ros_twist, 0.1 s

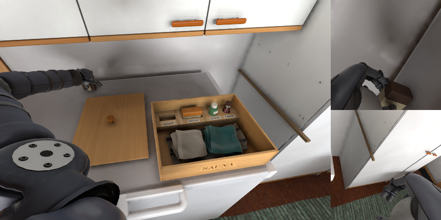R 435 -295 234, 0 0 -100, 100 0 0, 32, tips 15 23 124, 24 70 125, 6 71 125, -10 40 66, -21 39 60. L 426 830 40, 7 46 -88, -81 -49 -32, 24, tips 14 -25 125, 24 -63 125, 6 -65 125, -10 -40 61, -21 -40 55. Base. Head 37 45. Camera 116 51 544, 57 42 -71, 60 -80 0

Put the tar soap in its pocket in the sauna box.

right_twist: {linear: {x: 0.000, y: 0.004, z: 0.001}, angular: {x: 0.00, y: 0.00, z: 0.00}}
right_gripper: {position: 0.033}
right_thumb: {thumb_x: 0.000, thumb_y: 0.000, thumb_z: 0.000}
right_index: {index_x: 0.000, index_y: 0.000, index_z: 0.000}
right_middle: {middle_x: 0.000, middle_y: 0.000, middle_z: 0.000}
right_ring: {ring_x: 0.000, ring_y: 0.000, ring_z: 0.000}
right_little: {little_x: 0.000, little_y: 0.000, little_z: 0.000}
left_twist: {linear: {x: 0.010, y: -0.085, z: 0.087}, angular: {x: 0.00, y: 0.00, z: 0.00}}
left_gripper: {position: 0.010}
left_thumb: {thumb_x: 0.000, thumb_y: 0.000, thumb_z: 0.000}
left_index: {index_x: 0.000, index_y: 0.000, index_z: 0.000}
left_middle: {middle_x: 0.000, middle_y: 0.000, middle_z: 0.000}
left_ring: {ring_x: 0.000, ring_y: 0.000, ring_z: -0.013}
left_little: {little_x: 0.000, little_y: 0.000, little_z: 0.000}
cmd_vel: {linear: {x: 0.000, y: 0.000}, angular: {z: 0.00}}
head: {pan: 0.00, tilt: 0.00}
